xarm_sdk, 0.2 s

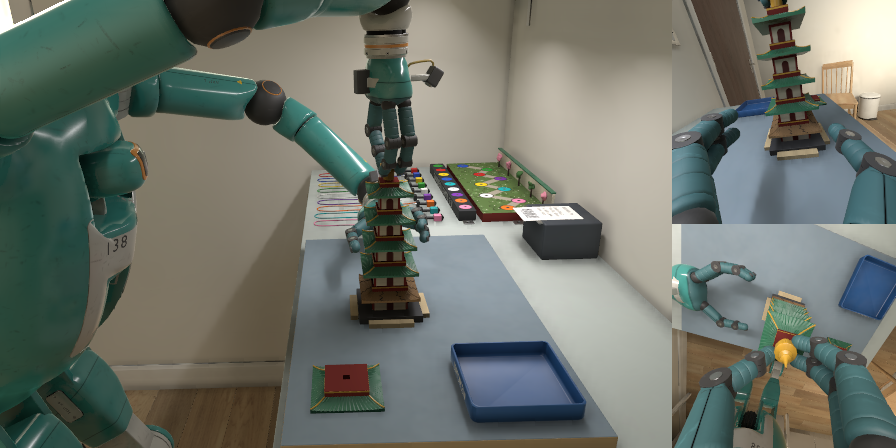R 544 -15 257, 1 0 -100, 33 -94 1, 14, tips 0 -16 145, 12 16 146, -12 13 146. L 557 82 99, 2 -100 -3, -98 -1 -21, 100, tips 0 59 146, 12 -58 147, -12 -58 147. Base. Camera 459 -795 464, 1 93 -36, 100 -2 -3
right.set_servo_cartesian([543.5, -14.8, 256.8, 179.7, -0.5, 19.4])
right.set_gripper_position(95)
right.move_thumb(0.0, -16.4, 144.7)
right.move_index(11.5, 16.3, 146.2)
right.move_middle(-11.5, 13.1, 146.2)
left.set_servo_cartesian([556.7, 81.7, 99.1, -99.0, -78.0, -170.3])
left.set_gripper_position(672)
left.move_thumb(0.0, 58.9, 145.6)
left.move_index(11.5, -57.9, 147.0)
left.move_middle(-11.5, -57.9, 147.0)
base.move(0.0, 0.0, 0.0)

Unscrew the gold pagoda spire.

right.set_servo_cartesian([542.6, -15.3, 257.9, 179.6, -0.5, 45.5])
right.set_gripper_position(0)
right.move_thumb(0.0, 6.9, 133.3)
right.move_index(11.5, -4.1, 138.2)
right.move_middle(-11.5, -5.4, 137.7)
left.set_gripper_position(678)
left.move_thumb(0.0, 59.6, 145.4)
left.move_index(11.5, -58.6, 146.7)
left.move_middle(-11.5, -58.6, 146.7)
base.move(-0.1, -0.1, 0.0)
